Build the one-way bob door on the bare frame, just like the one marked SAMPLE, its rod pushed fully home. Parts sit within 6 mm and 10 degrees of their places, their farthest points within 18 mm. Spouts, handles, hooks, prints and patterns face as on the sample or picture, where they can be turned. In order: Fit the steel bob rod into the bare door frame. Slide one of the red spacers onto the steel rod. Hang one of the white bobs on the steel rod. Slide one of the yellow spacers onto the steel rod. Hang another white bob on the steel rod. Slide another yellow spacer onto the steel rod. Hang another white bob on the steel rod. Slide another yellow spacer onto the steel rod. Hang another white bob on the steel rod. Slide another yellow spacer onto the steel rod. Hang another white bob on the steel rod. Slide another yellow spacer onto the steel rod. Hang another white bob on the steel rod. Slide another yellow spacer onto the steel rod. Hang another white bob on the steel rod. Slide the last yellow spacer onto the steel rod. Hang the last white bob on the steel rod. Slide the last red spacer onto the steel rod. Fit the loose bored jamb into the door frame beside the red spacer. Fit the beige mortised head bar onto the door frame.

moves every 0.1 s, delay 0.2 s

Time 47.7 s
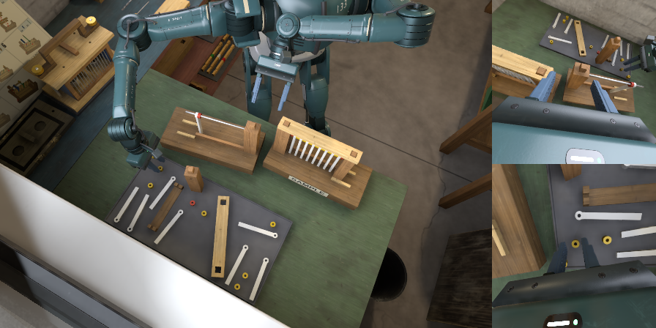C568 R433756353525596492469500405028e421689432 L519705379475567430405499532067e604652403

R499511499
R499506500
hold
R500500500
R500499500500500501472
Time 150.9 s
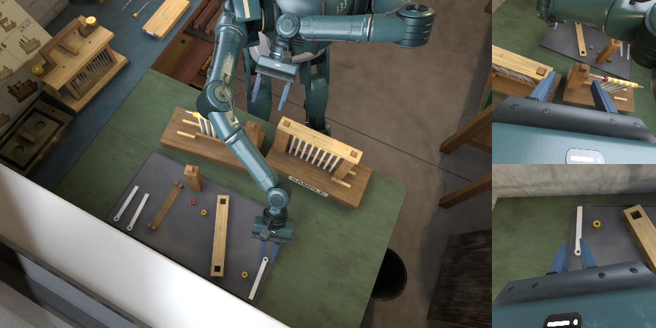C568 R520753277488571431402500518023e483685370 L519705379475567430405499532067e604652403

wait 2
R500504500
R499509500
R499516501
R499519500
R499517500
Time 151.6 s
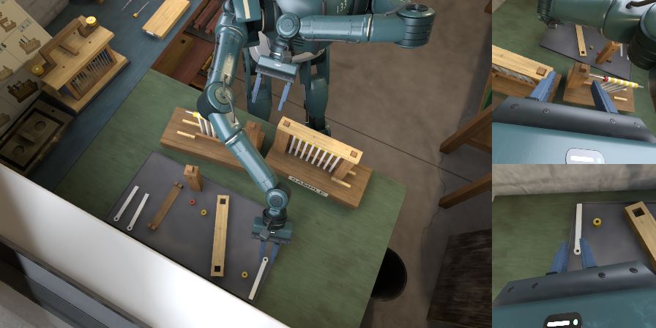C568 R520756277488571431402500518023e484687370 L519705379475567430405499532067e604652403

R499510500
R497505501499501501500
R496502501
R496503501
R495503501501500500500
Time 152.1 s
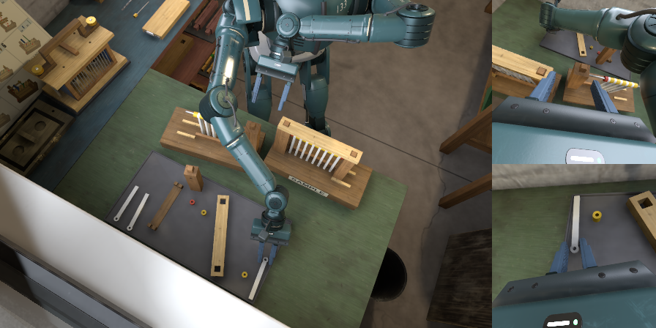C568 R519761277487570430402500518023e485691370 L519705379475567430405499532067e604652403

hold
hold
hold
hold
R500501500
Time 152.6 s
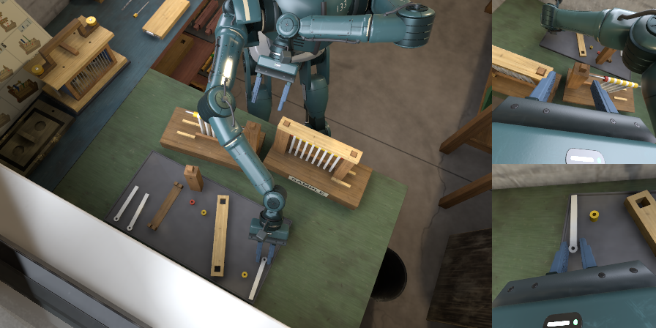C568 R518762277487570430402500518023e484691370 L519705379475567430405499532067e604652403

R500501500500500500478
hold
hold
hold
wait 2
R500495501
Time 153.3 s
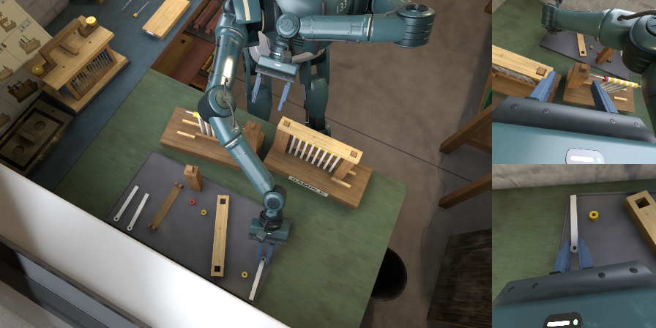C568 R518762277487570430402500518015e484691370 L519705379475567430405499532067e604652403

R499488502501501499500
R496476505502502497500
R494467509503504494500
R491459514504507491500e477473507
R488456519506509489500e473471511
R487454522507510488500
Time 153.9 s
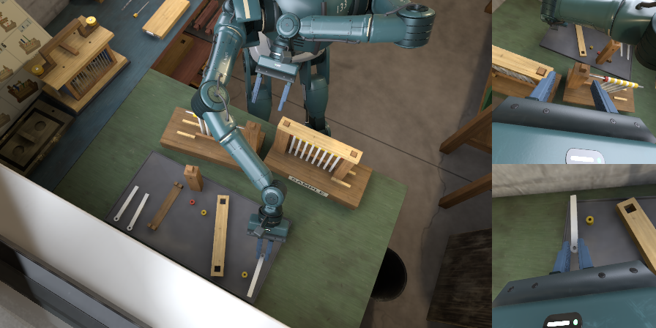C568 R516753280488573432402504522015e478685371 L519705379475567430405499532067e604652403

R486454523507510487500
R486455523507510487500
R485456523507511487500
R482461524507511487500
R478468526507511487500
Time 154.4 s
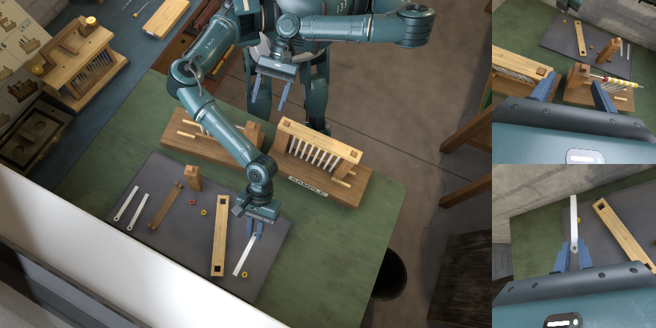C568 R509728291494582443411522540015e463672379 L519705379475567430405499532067e604652403

R471480529508510486500
R465489531508510486500e465502528
R461496532507511487500
R460499533507511487500
R459500533507511487500
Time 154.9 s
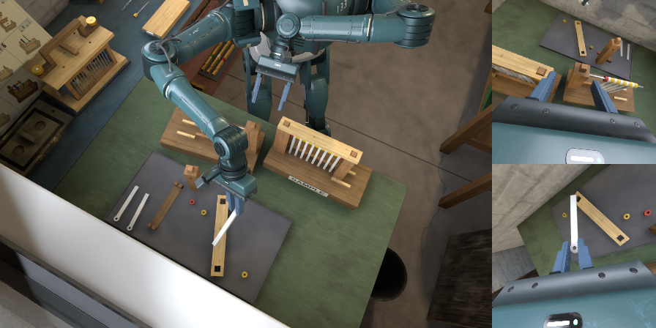C568 R496714306505589455428535560015e447669391 L519705379475567430405499532067e604652403

R459499533507510487500
R459499534507510487500
R459500533507510487500
R459499533507510487500
R459499533507510487500
